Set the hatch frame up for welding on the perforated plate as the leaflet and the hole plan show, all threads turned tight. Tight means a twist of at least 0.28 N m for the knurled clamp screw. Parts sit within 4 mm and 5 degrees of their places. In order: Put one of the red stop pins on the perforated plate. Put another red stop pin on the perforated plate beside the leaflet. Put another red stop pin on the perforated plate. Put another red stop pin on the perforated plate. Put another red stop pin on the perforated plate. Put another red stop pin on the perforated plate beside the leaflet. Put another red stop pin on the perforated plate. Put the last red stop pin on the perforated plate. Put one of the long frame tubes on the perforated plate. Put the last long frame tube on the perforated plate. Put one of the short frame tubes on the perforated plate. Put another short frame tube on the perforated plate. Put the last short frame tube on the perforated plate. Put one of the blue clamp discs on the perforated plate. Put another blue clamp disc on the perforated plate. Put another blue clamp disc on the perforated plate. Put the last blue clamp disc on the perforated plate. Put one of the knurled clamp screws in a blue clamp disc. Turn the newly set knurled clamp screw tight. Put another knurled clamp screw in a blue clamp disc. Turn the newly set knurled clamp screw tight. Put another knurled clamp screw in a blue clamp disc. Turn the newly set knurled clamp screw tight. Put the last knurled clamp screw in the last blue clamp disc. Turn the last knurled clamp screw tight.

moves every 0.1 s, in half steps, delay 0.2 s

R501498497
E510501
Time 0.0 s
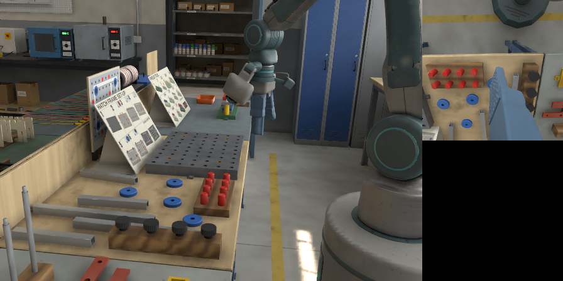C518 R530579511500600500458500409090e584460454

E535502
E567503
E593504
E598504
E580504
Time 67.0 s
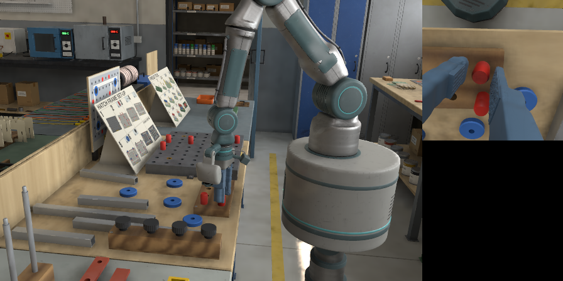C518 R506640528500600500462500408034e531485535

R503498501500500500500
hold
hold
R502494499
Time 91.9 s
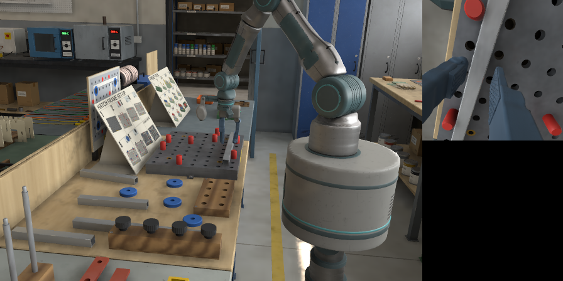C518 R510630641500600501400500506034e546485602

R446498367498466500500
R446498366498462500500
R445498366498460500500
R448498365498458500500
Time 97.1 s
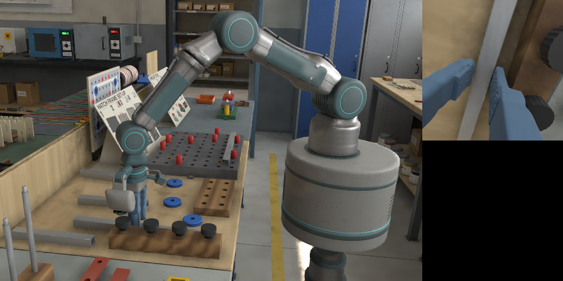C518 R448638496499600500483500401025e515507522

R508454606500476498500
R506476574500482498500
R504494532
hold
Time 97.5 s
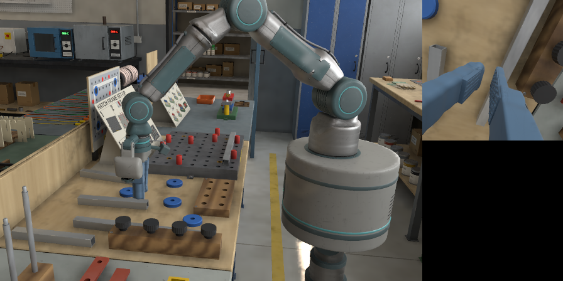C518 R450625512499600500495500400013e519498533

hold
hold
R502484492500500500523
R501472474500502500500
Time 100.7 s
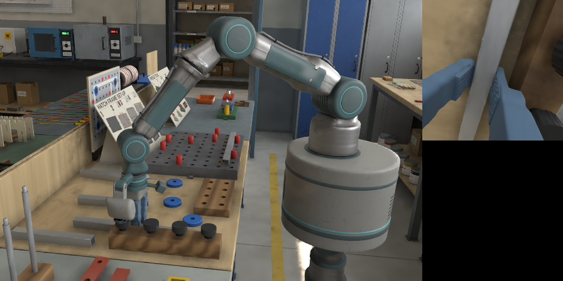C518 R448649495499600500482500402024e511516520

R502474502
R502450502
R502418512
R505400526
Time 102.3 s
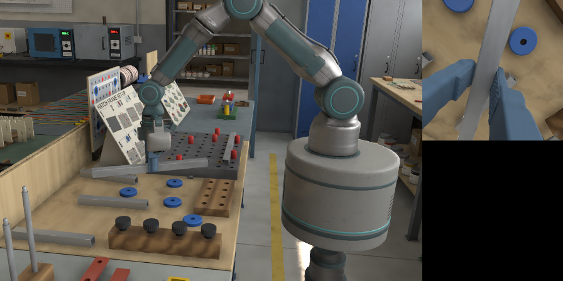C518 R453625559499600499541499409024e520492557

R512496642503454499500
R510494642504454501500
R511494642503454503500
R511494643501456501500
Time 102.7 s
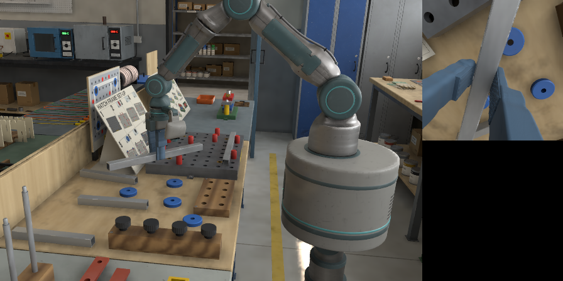C518 R454625587500600499569500427024e521494572

R512496642503456500500
R510496643503458500500
R511494640503460501500
R512498641503462501500
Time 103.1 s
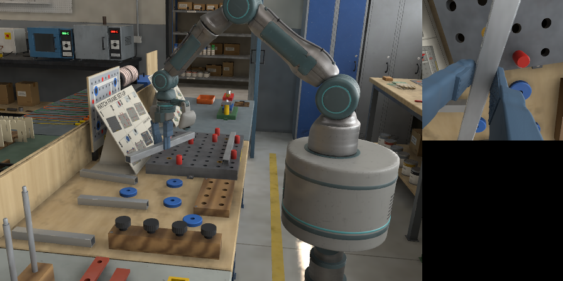C518 R457625616500600499588500453024e523498587

R510494640503464501500
R509496635503468501500
R509496622502474501500
R510502604502480501500
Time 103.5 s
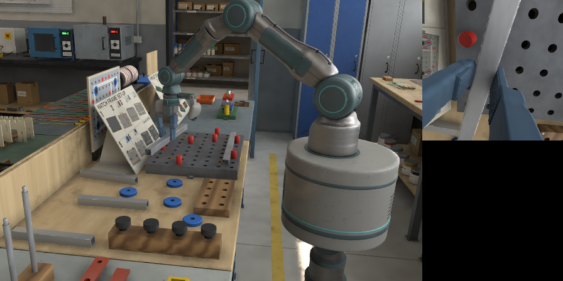C518 R458625644500600499597500477024e524506601

R505506570502488502500
R501510534
R499506508
R500498498502500500500
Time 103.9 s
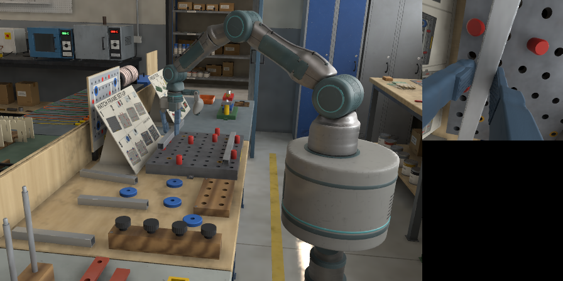C518 R460627659499600499599500487024e525512609

hold
hold
hold
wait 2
R499494494
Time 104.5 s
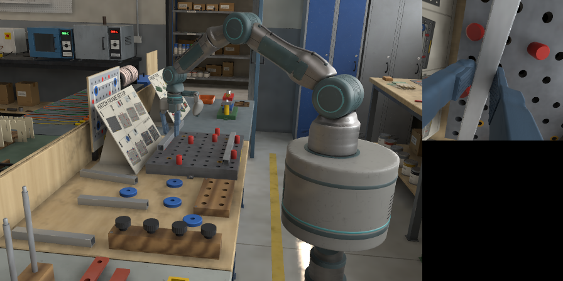C518 R460628660500600500599500487024e525514610

hold
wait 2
R501508496500498502500
R503524496
R503538496498498500500
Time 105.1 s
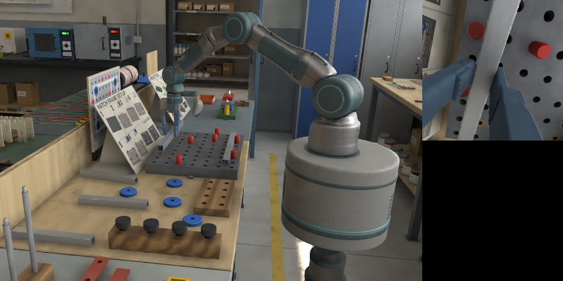C518 R459628660500600500599500487024e524514610

R502538498
R498532498
R496522498
R498508496
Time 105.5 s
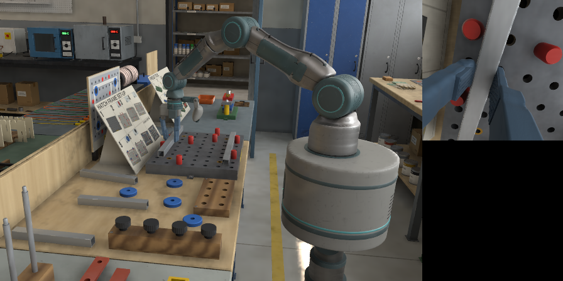C518 R459635659500600499599500488024e523518611

hold
hold
R502502498500500500510
hold
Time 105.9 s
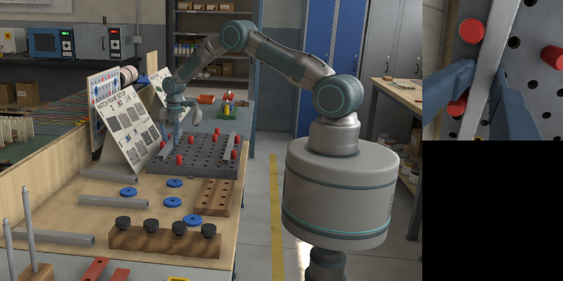C518 R459638659500600499599500488024e522520612

hold
hold
R502496498
R504494498
R506480497
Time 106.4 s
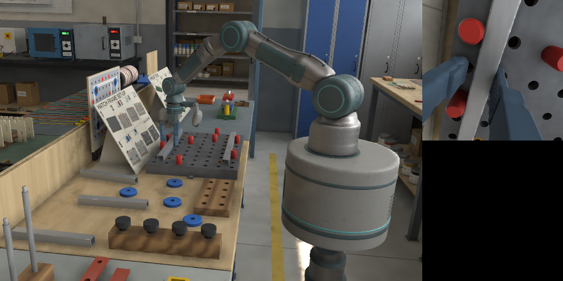C518 R459639659500600499599500488034e522521612

R504462498
R498446484500502500500
R492444463500506500500
R481450430500514500503
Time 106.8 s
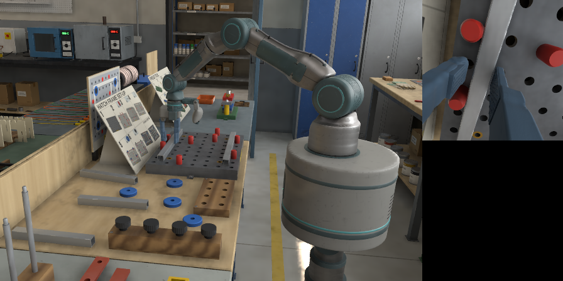C518 R459633659499600499599500488034e523517610

R472466399500526500500
R465482376500536500500
R462492365500542498500
R460494362500546500500
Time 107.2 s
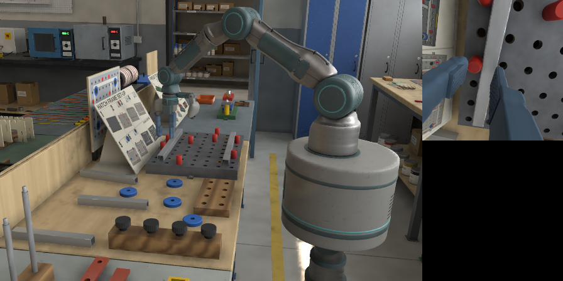C518 R454626641499600500596501472037e522508600

R461496361500550500500
R461496361498554501500
R462498360497556499500
R462498362497558500500
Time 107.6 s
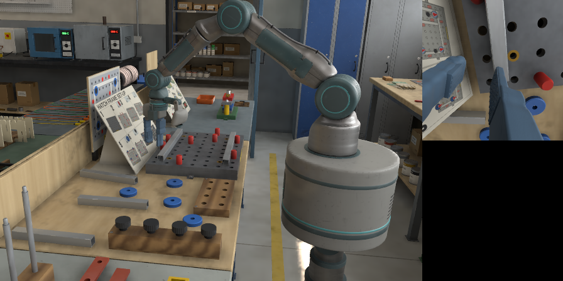C518 R446626614499600501581501441037e517504585

R461498363500560500500
R460496363499560501500
R461496361499558502500
R462496364497556501500
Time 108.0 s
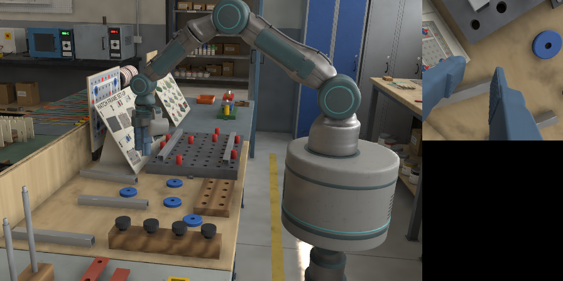C518 R437626586499600501551501414037e513504571

R464498364497554501500
R462500366497550501500
R463502365498546501500
R465512375498542500500
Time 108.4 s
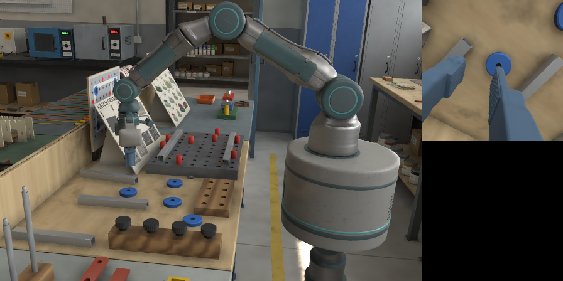C518 R429626558499600500515501401037e509508556

R469528387500536502500
R476542418500526502500
R487546455498514502500
R497534486498506500500
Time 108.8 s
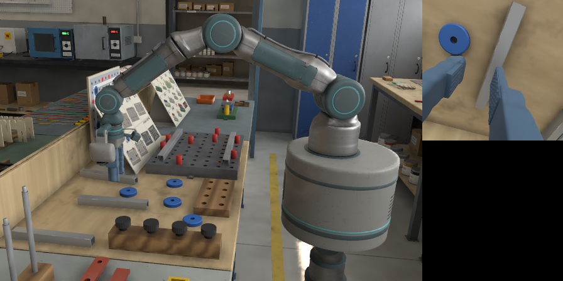C518 R423631536500600501490501400037e504518544

R502518502
R502502502498500502500
hold
hold
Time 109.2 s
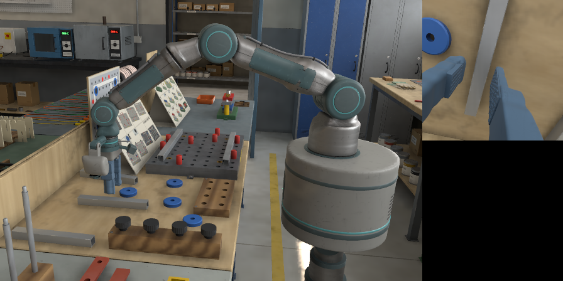C518 R422636534500600500487500401037e503522543

hold
hold
R504496503
R505496505
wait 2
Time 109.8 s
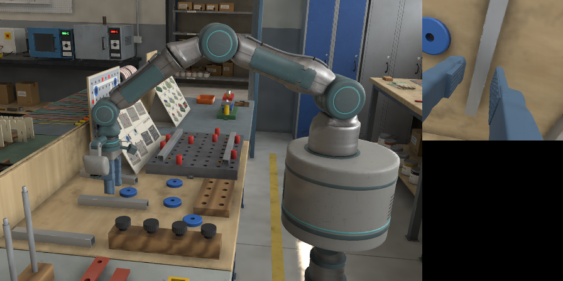C518 R422636534499600500488500401037e503521543

hold
R502512500
R502530500500498500500
R502546500
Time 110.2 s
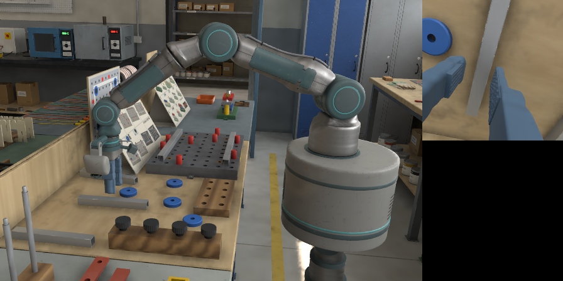C518 R422637534499600500487500401037e503521544

R500548502
R502540504
R503528506500500500476
R502512504
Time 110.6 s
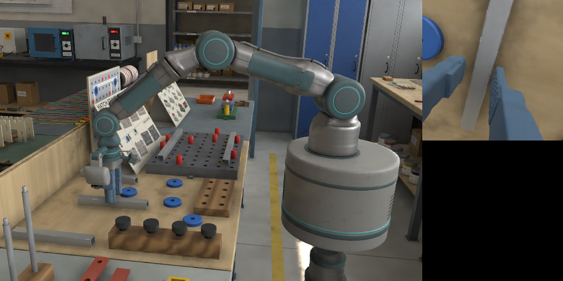C518 R422647534500600500488500401037e500528543

hold
hold
hold
hold
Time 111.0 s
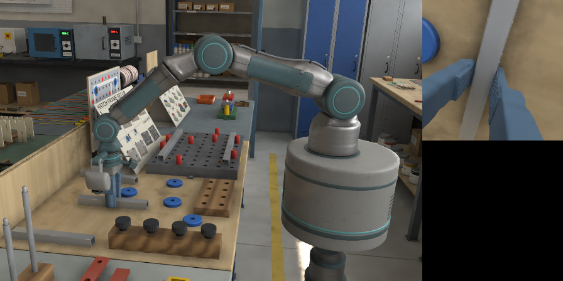C518 R422649535500600500488500401024e500530543

R504492502
R504474502
R502450504
R507420509
R515406522
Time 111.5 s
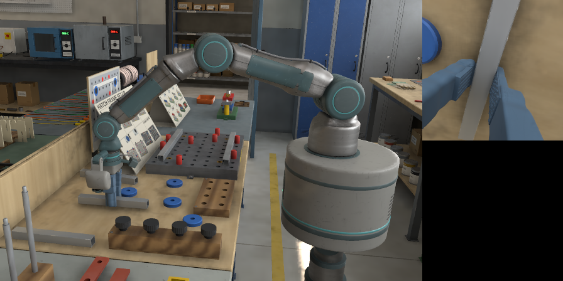C518 R422645535500600500488500401024e501526544

R528404547
R542420572
R557446596
R565470609
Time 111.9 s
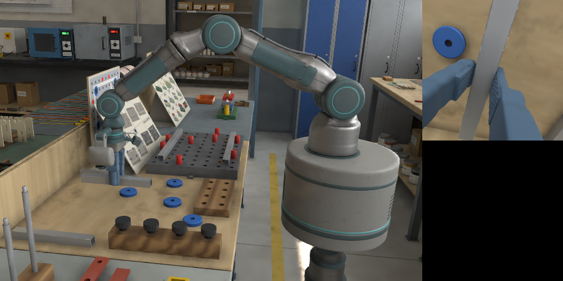C518 R426628543499600500488500401024e507511549

R570486619
R570492621
R570494623
R570496623
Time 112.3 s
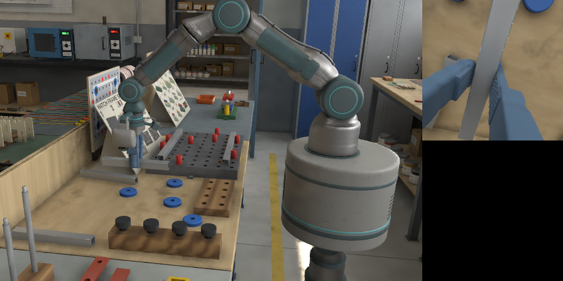C518 R439625566499600499488499401024e514500561

R571496625
R569496625
R567496625
R563496626
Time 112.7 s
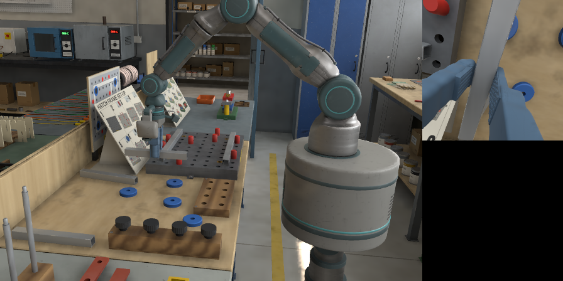C518 R453625590499600499489499401024e521495574

R561496628
R559496628502502500500
R557496628
R555496628
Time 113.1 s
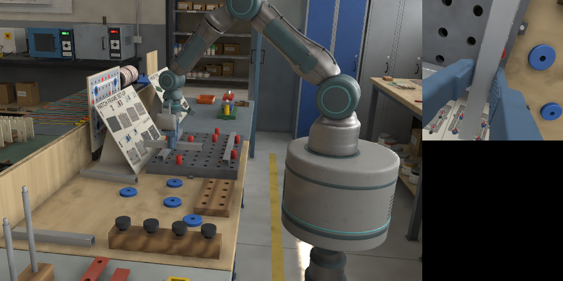C518 R465625616499600499488499401024e527493587

R552496631
R548496631
R546498631
R544496632
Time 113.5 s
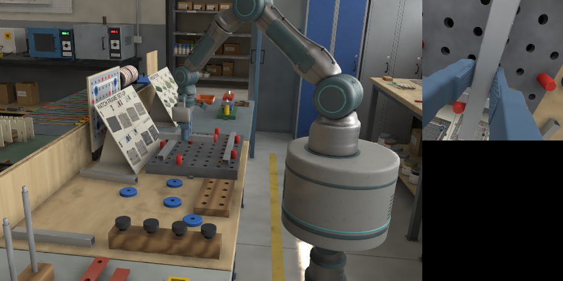C518 R475625642499600499488499401024e533496601

R544496634
R542496634
R542498630502502500500
R539498626
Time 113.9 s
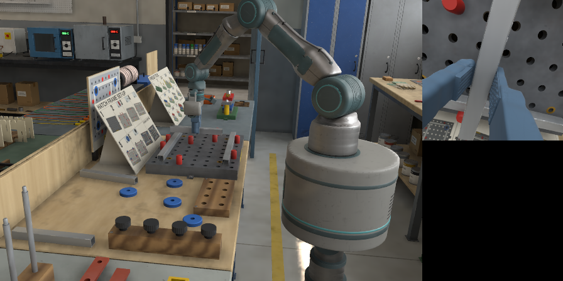C518 R484625669499600499488499401024e538503615

R536498614
R531502597
R520508564
R510512533
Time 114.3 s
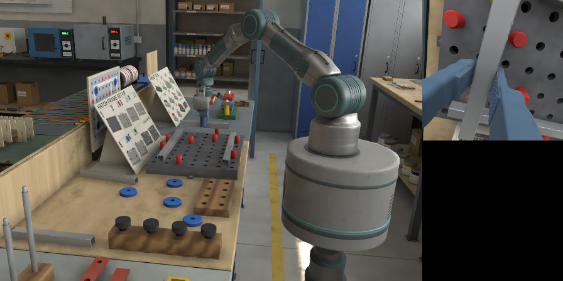C518 R491626692500600499487499401024e542514627

R503506508
hold
hold
hold
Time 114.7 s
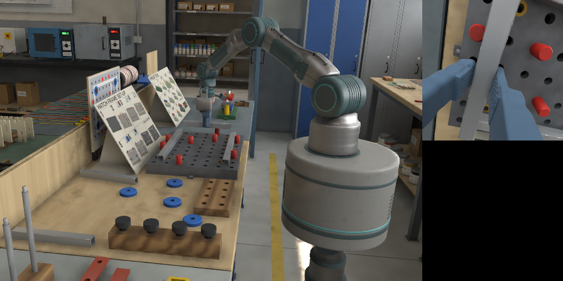C518 R492628697500600500487500401024e542517629

R500496498
R500502498
R500510498500498500500
R499518496
R500522498
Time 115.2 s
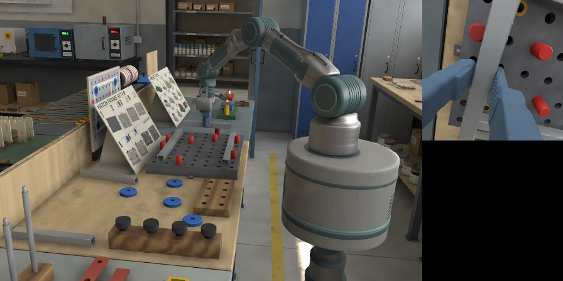C518 R492629697500600500487500401024e542518630

R500524498
R502526498
R502528498
R502526498
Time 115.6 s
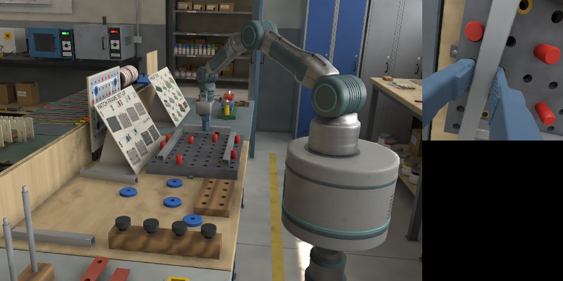C518 R492634697500600500488500401024e541522631

R500516498
hold
hold
R502502498500498500510
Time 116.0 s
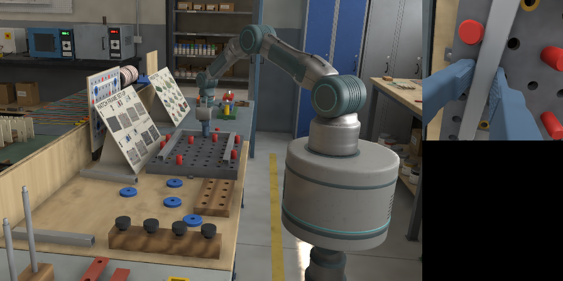C518 R492639697500600500487500401024e540524631

hold
hold
hold
R502498498
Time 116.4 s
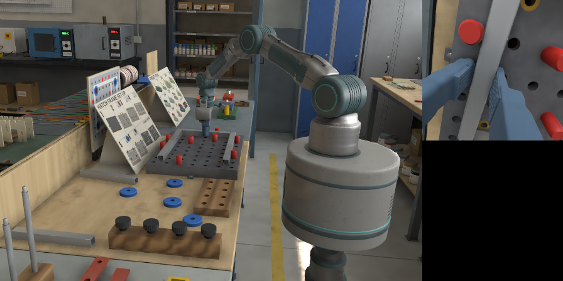C518 R492639697500600500488500401034e540525631

R502494496
R501484494
R501468494
R502448496
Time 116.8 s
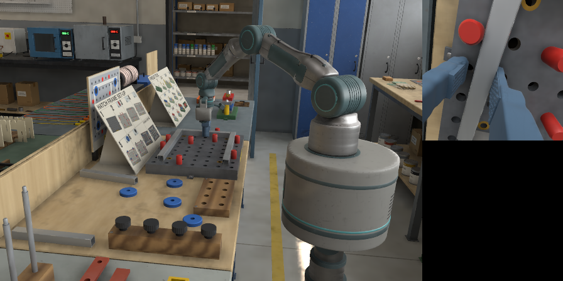C518 R492639697500600500488500401034e540524631

R502428498
R502426496
R502440496
R502464496
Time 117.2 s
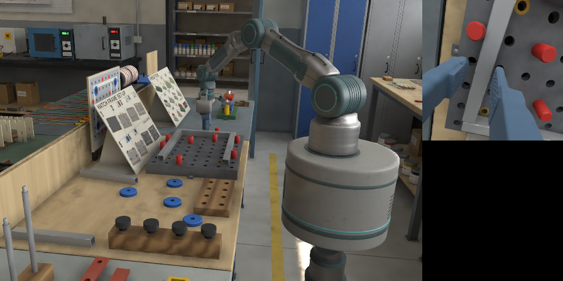C518 R492627697500600500488500401034e542517629

hold
hold
R502496498
hold
